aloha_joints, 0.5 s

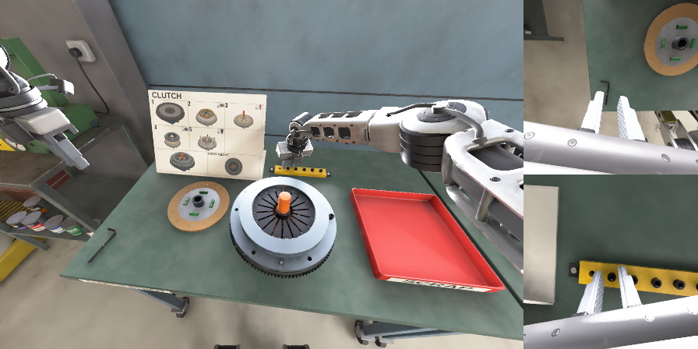R joints 88 11 -118 51 -82 51 30, 628 -102 36, 29 7 -96, 20 -98 -1, 22. L joints 76 72 -59 95 -93 108 1, 419 420 232, 0 0 -100, -34 -94 1, 22. Torso joints 464. Base. Head 0 45. Camera 121 0 490, 71 0 -71, 0 -100 0
[1.325, 1.258, -1.024, 1.653, -1.617, 1.891, 0.022, 0.20, 1.528, 0.191, -2.066, 0.892, -1.428, 0.890, 0.525, 0.20, 0.464, 0.000, 0.000, 0.000, 0.001, 0.786]

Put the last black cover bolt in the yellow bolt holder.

[1.325, 1.258, -1.024, 1.654, -1.616, 1.891, 0.023, 0.20, 1.665, 0.312, -2.060, 1.136, -1.443, 0.935, 0.560, 0.20, 0.464, 0.000, 0.000, 0.000, 0.001, 0.786]
